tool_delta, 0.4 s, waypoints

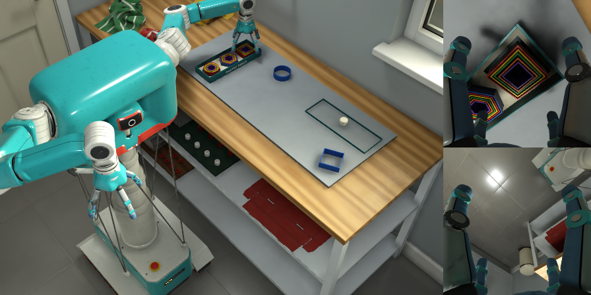R -285 1072 789, 0 100 0, 74 0 67, 126, tips 0 -73 123, 72 0 123, 0 72 123, -72 0 123. L 83 1387 1840, 2 100 -2, 77 0 64, 126, tips 0 73 123, 74 0 123, 0 -72 123, -73 0 123. Base. Camera 1459, -1 75 67, 100 2 0

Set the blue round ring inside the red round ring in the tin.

R500500500t500500500 L486502498500500501481t500487500i487500501m500512500r515500500
